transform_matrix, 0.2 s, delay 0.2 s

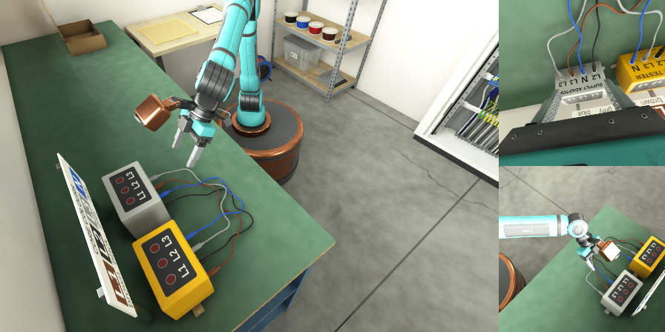R 477 709 168, 55 20 -81, -34 94 0, 80. Camera 432 1234 695, -18 -62 -77, -96 29 -1
matrix: -0.765 -0.339 0.548 0.477 -0.276 0.941 0.196 0.709 -0.582 -0.001 -0.813 0.168; gripper: 0.080

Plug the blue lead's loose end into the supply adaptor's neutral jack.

matrix: -0.767 -0.338 0.546 0.464 -0.277 0.941 0.194 0.705 -0.579 -0.002 -0.815 0.184
